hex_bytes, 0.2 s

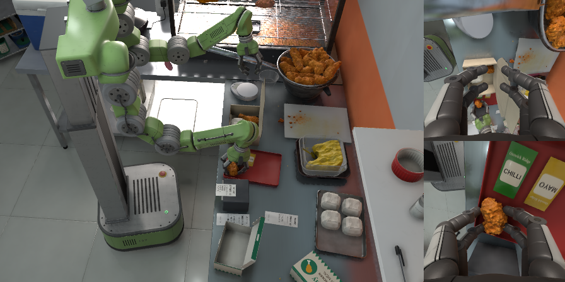R 86 1368 983, -16 99 1, 98 16 9, 37, tips 18 -31 147, 18 23 147, -18 22 147, -18 -25 148. L 174 1153 1376, 22 96 -16, 97 -24 -10, 23, tips 18 19 146, 18 -19 147, -18 -19 146, -18 19 147. Base. Camera 1391, 0 77 64, 100 1 0

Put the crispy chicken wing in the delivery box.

800800800800800800D5A8008457EC8007C27EC8007C57E980084C7E3802805805800800800D19800800800800800800800800800800800800800800800
